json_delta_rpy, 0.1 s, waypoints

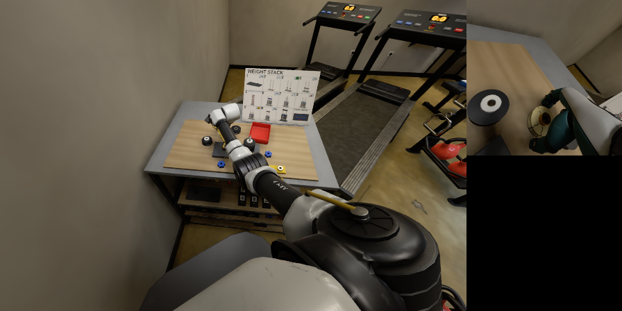R 685 -310 911, 0 0 -100, 99 -16 0, 72, tips 15 3 125, 24 90 126, 6 90 126, -9 40 61, -21 39 55. Base. Head -28 49. Camera 65 -40 1506, 57 -31 -77, -47 -88 0

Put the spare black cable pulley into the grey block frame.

{"arm": {"position": {"x": 0.0, "y": -0.1, "z": -0.1}, "rotation": {"roll": 0.0, "pitch": -0.2, "yaw": -0.4}, "thumb": {"thumb_x": 0.0, "thumb_y": 1.0, "thumb_z": 0.0}, "index": {"index_x": 0.0, "index_y": -0.2, "index_z": 0.1}, "middle": {"middle_x": 0.0, "middle_y": 0.0, "middle_z": -1.0}, "ring": {"ring_x": -0.1, "ring_y": 0.1, "ring_z": 1.0}, "little": {"little_x": -0.4, "little_y": 0.3, "little_z": 3.0}}, "base": {"forward": 0.1, "left": -0.2, "turn_left": 0.1}, "head": {"pan": 0.9, "tilt": -0.2}}
